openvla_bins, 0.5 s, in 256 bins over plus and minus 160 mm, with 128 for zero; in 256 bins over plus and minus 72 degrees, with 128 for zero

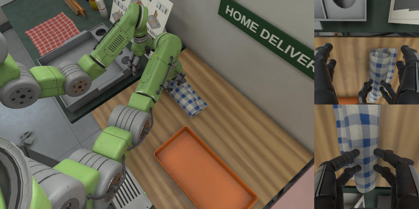R 68 -94 914, 13 41 90, -79 59 -15, 26, tips 18 -20 146, 18 21 146, -18 21 146, -18 -20 145. L -52 -190 932, 8 46 88, 80 -56 21, 126, tips 18 75 147, 18 -74 146, -18 -74 146, -18 74 147. Base. Camera 840, -8 -46 -89

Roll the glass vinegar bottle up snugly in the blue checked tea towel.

142 120 134 128 128 128 56 128 127 129 128 128 128 128 128 128 128 127 128 128 128 128 128 128 128 255 128 128 128 128 128 128 128 128 128 128 128 128 128 128 128
